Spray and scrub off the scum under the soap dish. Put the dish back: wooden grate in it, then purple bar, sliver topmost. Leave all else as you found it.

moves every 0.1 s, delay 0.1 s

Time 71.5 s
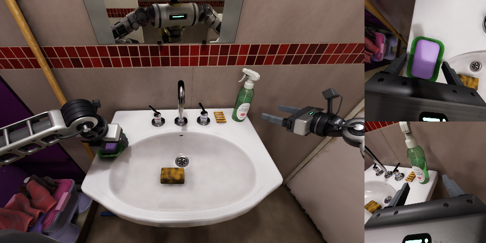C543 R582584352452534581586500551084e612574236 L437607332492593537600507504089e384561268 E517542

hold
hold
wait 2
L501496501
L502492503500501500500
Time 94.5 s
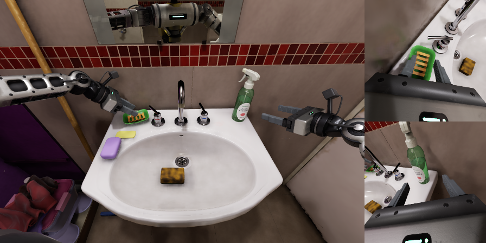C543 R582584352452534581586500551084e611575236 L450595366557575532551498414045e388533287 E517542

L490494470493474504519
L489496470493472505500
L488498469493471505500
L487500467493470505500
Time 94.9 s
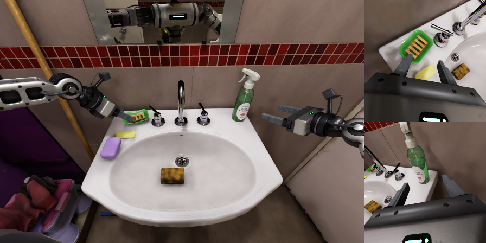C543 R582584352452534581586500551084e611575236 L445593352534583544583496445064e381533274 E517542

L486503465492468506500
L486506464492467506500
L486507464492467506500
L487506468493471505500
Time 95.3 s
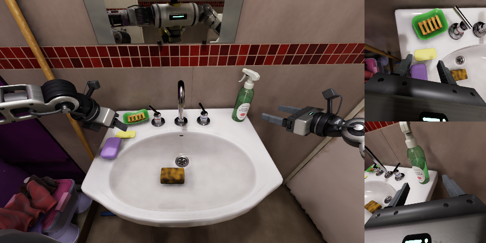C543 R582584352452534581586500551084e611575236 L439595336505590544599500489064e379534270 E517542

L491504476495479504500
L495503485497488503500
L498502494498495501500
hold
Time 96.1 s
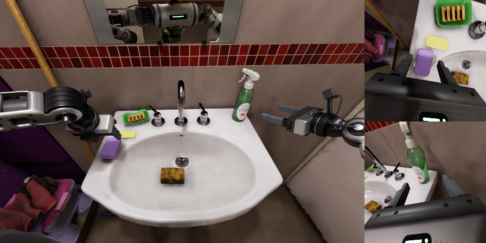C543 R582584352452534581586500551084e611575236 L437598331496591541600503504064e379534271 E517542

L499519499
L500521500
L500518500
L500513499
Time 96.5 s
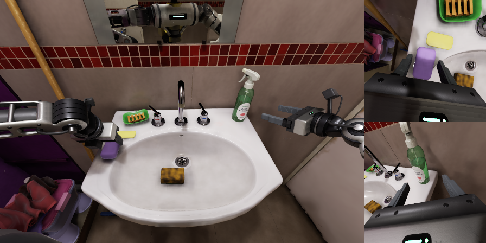C543 R582584352452534581586500551084e611575236 L437606331496591541600502504064e380534272 E517542

hold
L500502500500500500482
hold
hold
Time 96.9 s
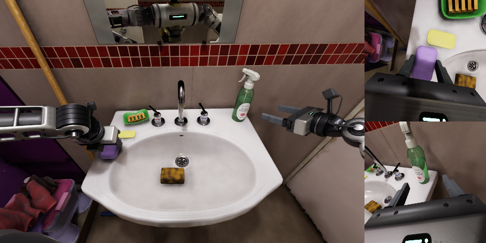C543 R582584352452534581586500551084e611575236 L437607331496591541600502504051e380534273 E517542

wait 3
L500496501
L501491503500502500500
L504485510500507500500
L506482518500513500500
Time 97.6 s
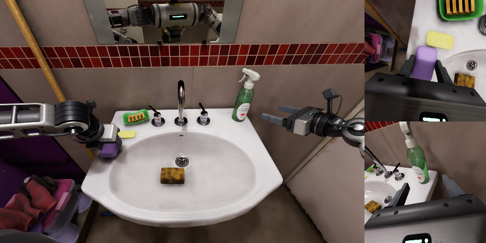C543 R582584352452534581586500551084e611575236 L438602334499591541600502497051e380534273 E517542

L510484527500522500500
Re500500499 L513486535501530500500e506492512
L514489538501535500500
L513490540501536500500
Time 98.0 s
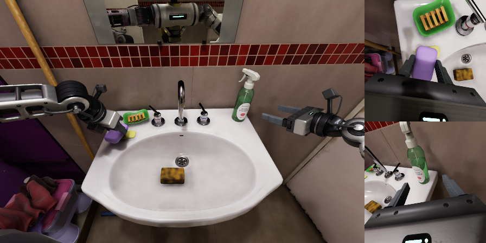C543 R582584352452534581586500551084e611575236 L443597348516591537589503455051e383531278 E517542

L514496538500536500500
L514499538500537500500
L513501537501536500500
L512502535501533500500
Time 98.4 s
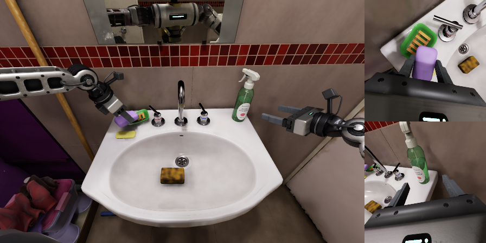C543 R582584352452534581586500551084e611575236 L449597364533591524555502417051e391529290 E517542

L510502527501526500500
L507501518501517500500
L503500508501509500500
hold
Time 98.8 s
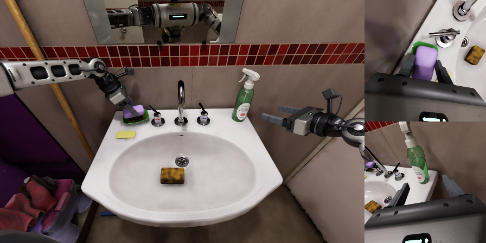C543 R582584352452534581586500551084e611575236 L451597371537591517535503407051e399531299 E517542

L499500500
hold
hold
L500502500
L500504501
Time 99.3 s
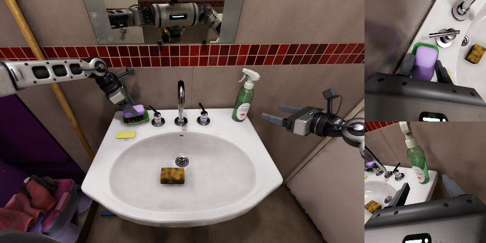C543 R582584352452534581586500551084e611575236 L451597371537591517535503407051e399531299 E517542

L501507502
L501509502
L501509501
L501508500
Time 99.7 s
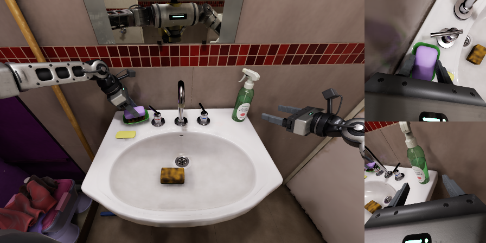C543 R582584352452534581586500551084e611575236 L451601371537591517536503407051e400532299 E517542

L501505500
L500503500
hold
hold
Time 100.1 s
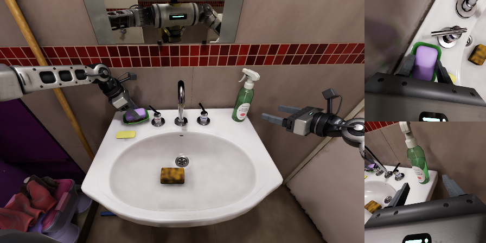C543 R582584352452534581586500551084e611575236 L452603371537591517536503407051e400533300 E517542

L500500500499500500511
hold
hold
hold
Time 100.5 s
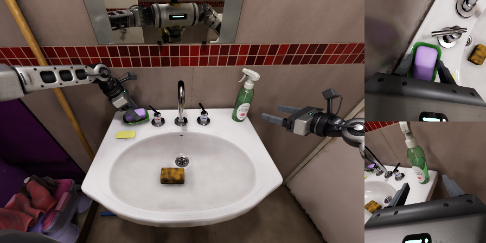C543 R582584352452534581586500551084e611575236 L452603371537591516535502407062e401533300 E517542

hold
L499495500
L499490498500501500500
L498484490500505500500
L496482481500509499500
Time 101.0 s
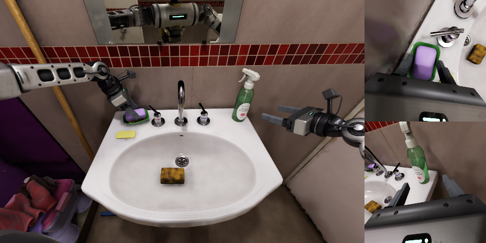C543 R582584352452534581586500551084e611575236 L451599370538591515533502406062e399532299 E517542

L493487471499512499500
L491496464499515499490e481496479
L490506464499514499500
L491512467499512499500
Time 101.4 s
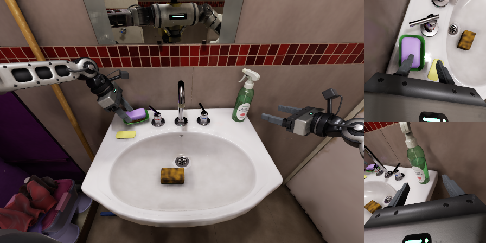C543 R582584352452534581586500551084e611575236 L447597355542591506512501401052e391531291 E517542

L493513475498509499500
L496508484499505500500
L498504493499502500500
hold
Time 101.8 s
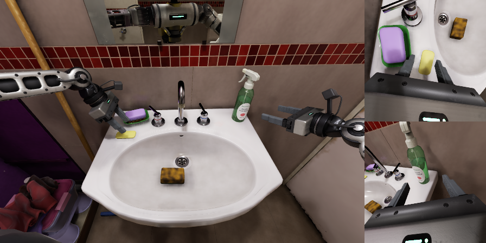C543 R582584352452534581586500551084e611575236 L446600349542591502505500400052e388532287 E517542

L500501500
hold
L500501499500500500497
L500505498
L501510497
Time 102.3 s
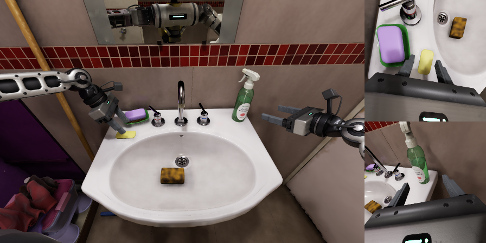C543 R582584352452534581586500551084e611575236 L446601348542591502505500400049e388532287 E517542

L501515496500501500500
L501518497
L500516498
L500511500
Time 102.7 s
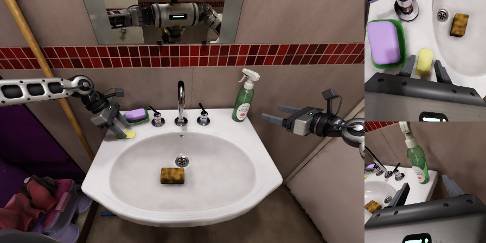C543 R582584352452534581586500551084e611575236 L446607347542591502504500400049e389534287 E517542

L500506500
L500502500500500500484
hold
hold
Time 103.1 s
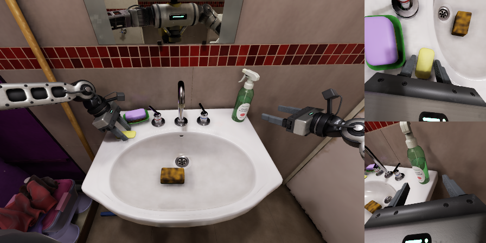C543 R582584352452534581586500551084e611575236 L446609347542591502505500400039e389534288 E517542

hold
hold
L500502500500500500500
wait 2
L500497500
L500490500
L501480504500498500500
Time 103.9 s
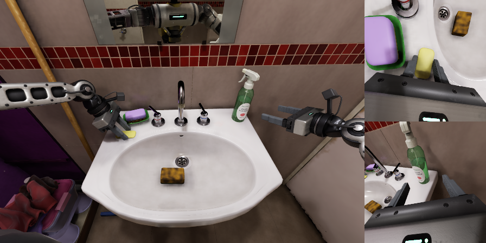C543 R582584352452534581586500551084e611575236 L446608347542591502505500400039e388534287 E517542

L503473509500495500500
L505472518500490500500
L507476528500486500500
L508484536500484500500
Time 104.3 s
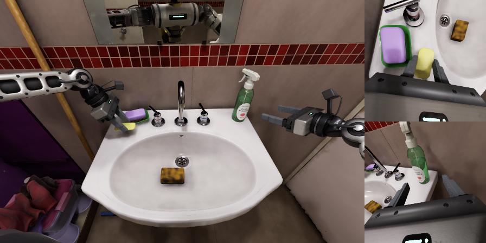C543 R582584352452534581586500551084e611575236 L447598352542590506515500401039e390532289 E517542

L507493538500485500500e518494520
L505498531501489500500
L503499521501493500500
L502500510500496500500
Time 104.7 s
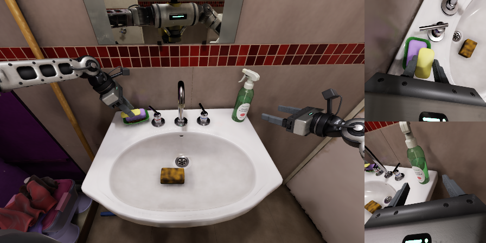C543 R582584352452534581586500551084e611575236 L450595367540590514534500406039e396530296 E517542

hold
L500500500
hold
hold
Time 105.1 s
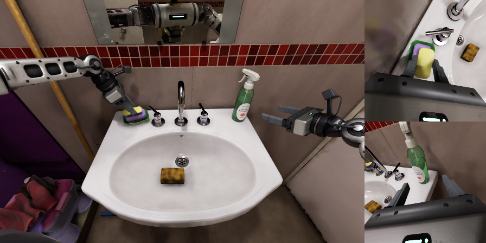C543 R582584352452534581586500551084e611575236 L450595368540591515535500406039e397530297 E517542

hold
L501501502
L501502504
L502504507
L503506508500499500500
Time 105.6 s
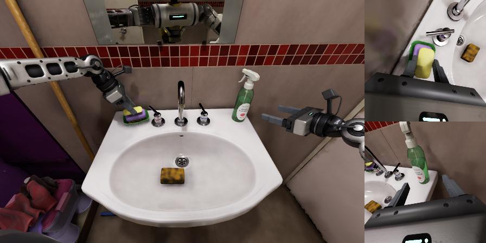C543 R582584352452534581586500551084e611575236 L451596370540590515535500406039e398531298 E517542

L503507506
L501507503
L500506502501500500500
hold
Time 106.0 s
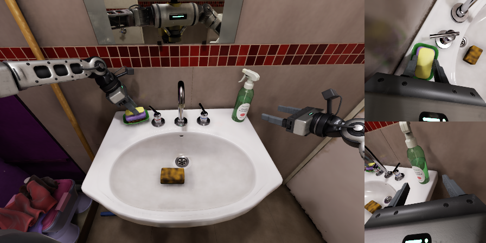C543 R582584352452534581586500551084e611575236 L451599371540590516536500407039e400532299 E517542

L500501500
hold
hold
L500500500500500500513
hold
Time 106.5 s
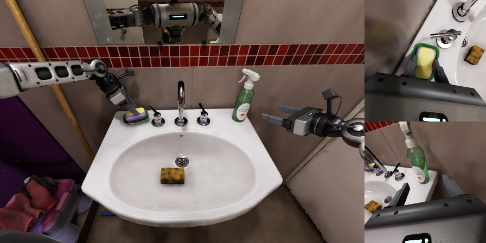C543 R582584352452534581586500551084e611575236 L451599371540590516536500407039e400532299 E517542

hold
hold
hold
L500495500
L500490499
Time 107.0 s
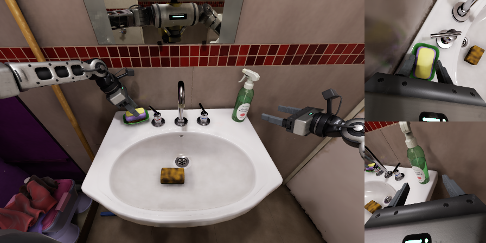C543 R582584352452534581586500551084e611575236 L451598371540590516536500407052e400532299 E517542

L499482495500498500500
L497476488499495500500
L495473477500490500500
L493475467500487500500
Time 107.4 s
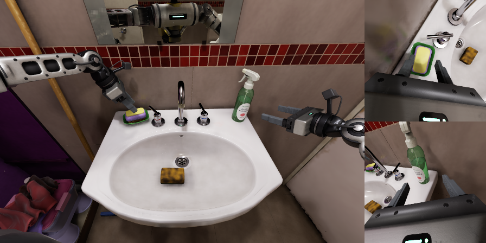C543 R582584352452534581586500551084e611575236 L450589366538590519543500410052e394529294 E517542

L492476460500484500500
L491477458499483500500
L491477459499483500500
L492479462499484500500
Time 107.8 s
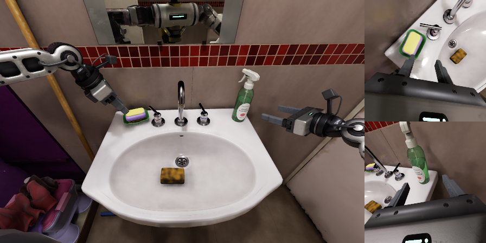C543 R582584352452534581586500551084e611575236 L447579349533590527563500423052e383529278 E517542

L494484470499488500500
L495490480499492500500
L497495490
hold
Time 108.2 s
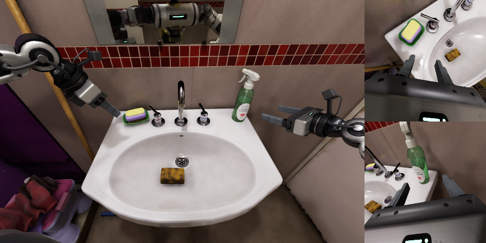C543 R582584352452534581586500551084e611575236 L444574340529591531573500432052e379532270 E517542

hold
L501500501500500500500
hold
hold
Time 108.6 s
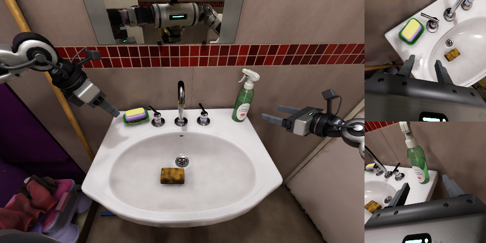C543 R582584352452534581586500551084e611575236 L445574340529591531573500432052e379532271 E517542

hold
hold
hold
hold
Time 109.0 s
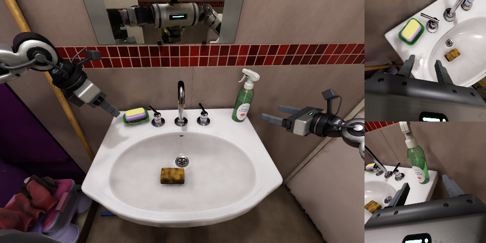C543 R582584352452534581586500551084e611575236 L445574340529591531573500432052e379532271 E517542

hold
hold
hold
hold
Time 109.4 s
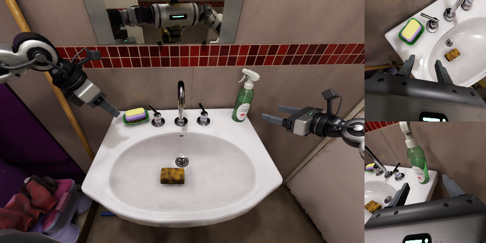C543 R582584352452534581586500551084e611575236 L445574340529591531573500432052e379532271 E517542

done
